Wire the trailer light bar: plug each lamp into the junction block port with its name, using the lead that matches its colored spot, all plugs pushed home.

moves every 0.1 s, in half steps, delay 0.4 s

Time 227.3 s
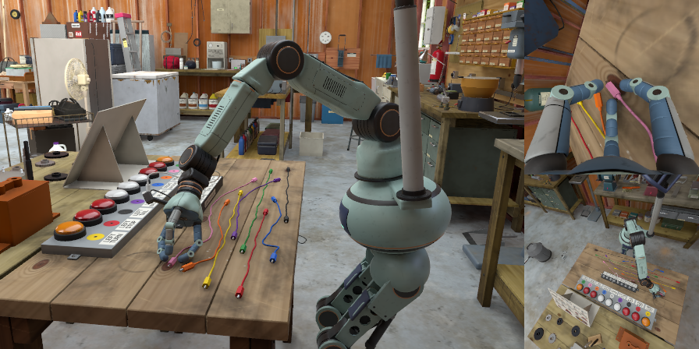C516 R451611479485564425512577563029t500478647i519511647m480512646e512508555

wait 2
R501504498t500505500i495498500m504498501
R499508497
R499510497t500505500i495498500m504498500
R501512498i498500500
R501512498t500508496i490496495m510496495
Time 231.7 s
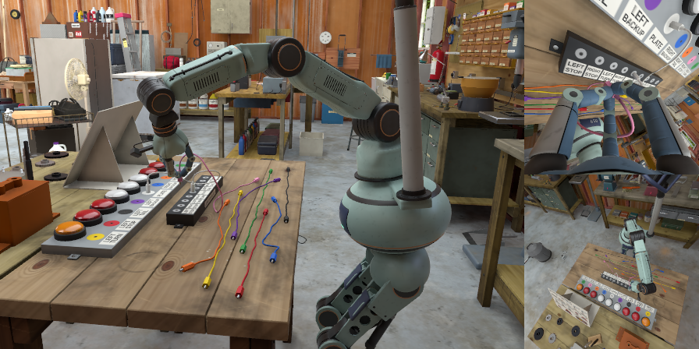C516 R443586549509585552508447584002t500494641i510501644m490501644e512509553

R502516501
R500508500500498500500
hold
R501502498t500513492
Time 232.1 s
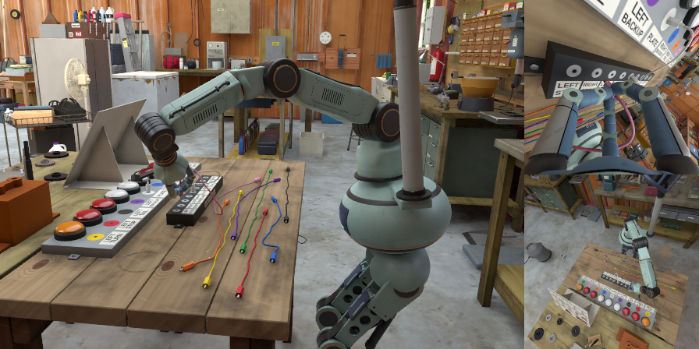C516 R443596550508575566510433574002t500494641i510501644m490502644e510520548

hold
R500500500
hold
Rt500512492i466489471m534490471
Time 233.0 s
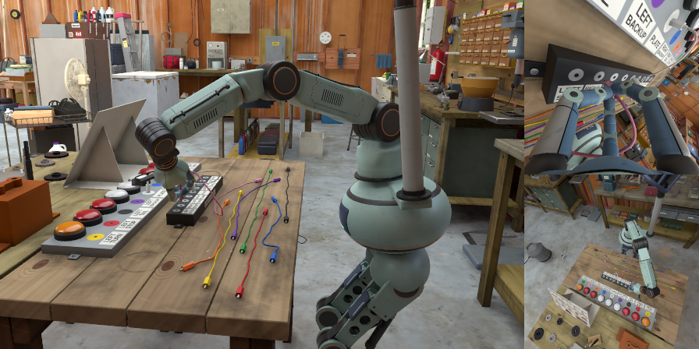C516 R443597549508575566509434574002t500494642i510501644m490502644e510520548

R500510500
R500510500
R500512500t500511493i465489470m535489470
R500516500m535489470
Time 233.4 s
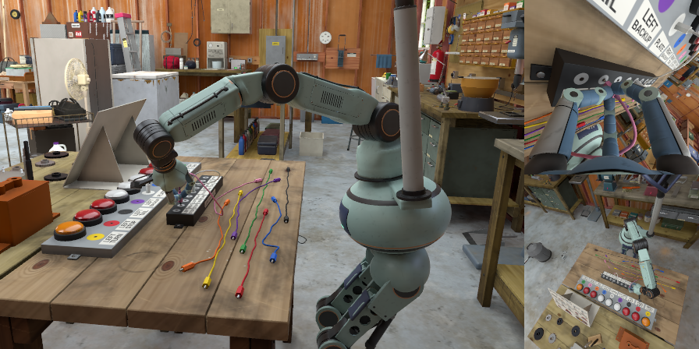C516 R443600549509576565508435575002t500494642i510501644m490502644e509522547

R500518500i467489472
R500518500t500510494m534489472
R500518500m534489471
Ri466489471
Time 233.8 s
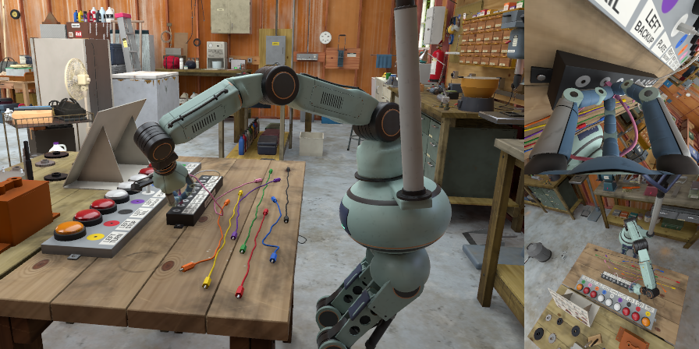C516 R443601549508576565508435575001t500495641i510502644m490502644e509523547

Rt500509495
hold
Rt500508495
Rt500506496i474489479m527491479
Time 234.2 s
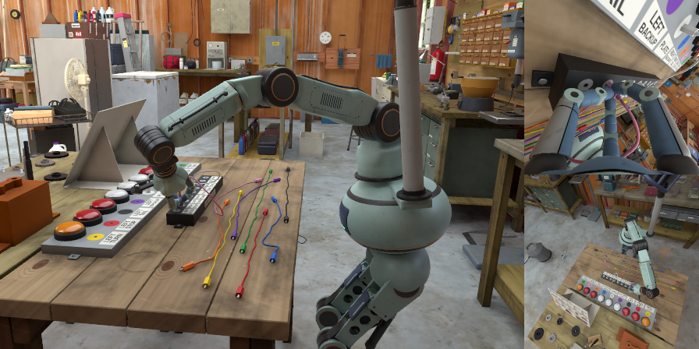C516 R443602549508576565508435575001t500496641i510503644m490503644e508524547

R500506500t500502499i490497495m510497495
R500502500t500499500i501500500m499500500
Rt500497500i503502500m497501500
R499502502t500495500i504503500m496503500
Rt500490502i507506501m493506501
R500498500t500488504i507507503m492508503
R499490494t500490504i504505502
R498484489t500494503m498502502
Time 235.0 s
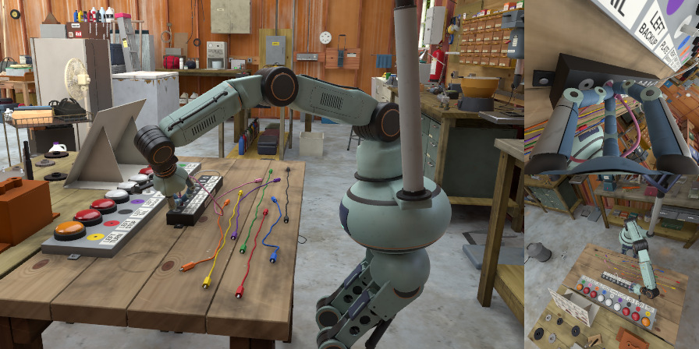C516 R443603548508576565508435575005t500494642i512503644m488504644e508524547

R498476482t500496501
R499468476
R499458476
R499442483
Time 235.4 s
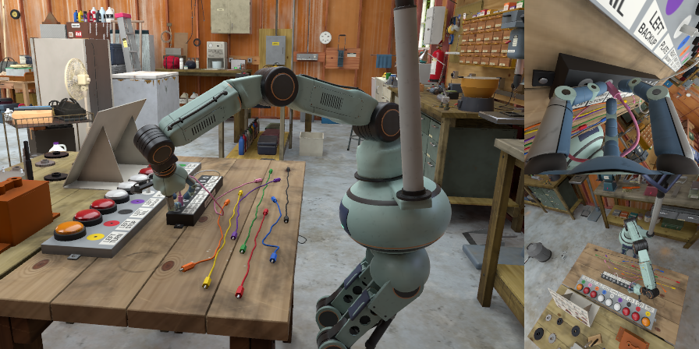C516 R443601548508576565508435575026t500481646i518510646m480511646e509524547

R502412494
R505386503
R508372510
R510376518499500497500
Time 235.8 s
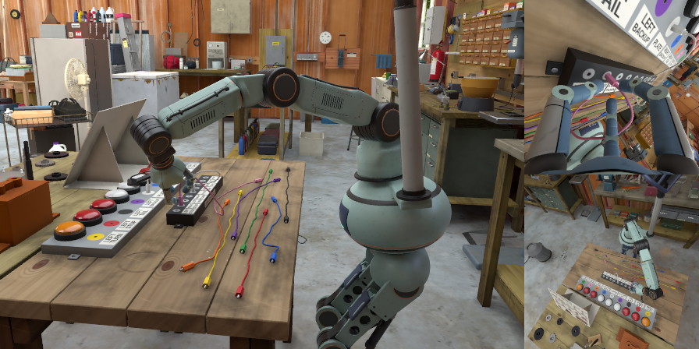C516 R442593543508576564508435576028t500478646i518510646m481511647e510523545

R515378529499494490500
R518390538499488483500
R526410552497478472500
R531442566495470461500
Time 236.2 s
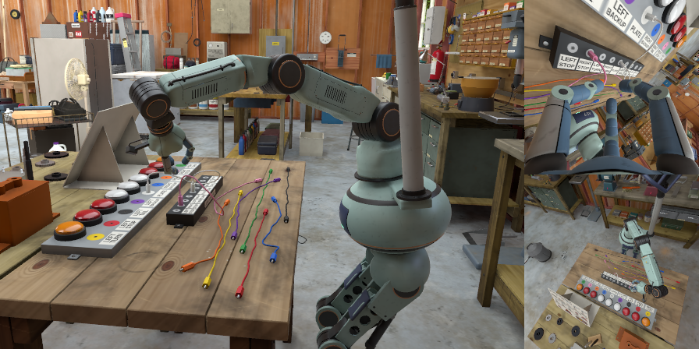C516 R443568544508576564508435576028t500478646i518511646m481511647e514511547

R535472578492466454500
R540496585489462450500
R541516584486460448500
R539528583486460448500
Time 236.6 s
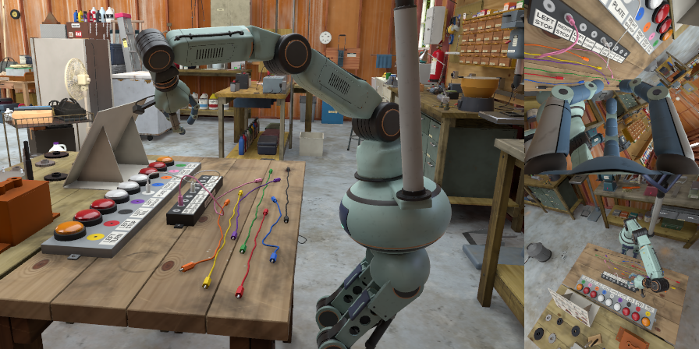C516 R449546554512576564487438577028t500478646i518511646m481511647e518498555

R536540581483460449500
R535546575480460449500
R533550574480460449500
R534552572479462451500
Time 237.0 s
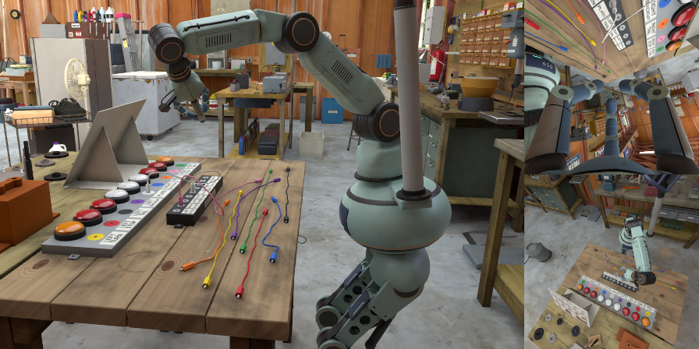C516 R458546572523575562444458571028t500478646i518511646m481511647e524487567

R533554571477462451500
R533554571475462450500
R533556571474462452500
R531558570473462454500
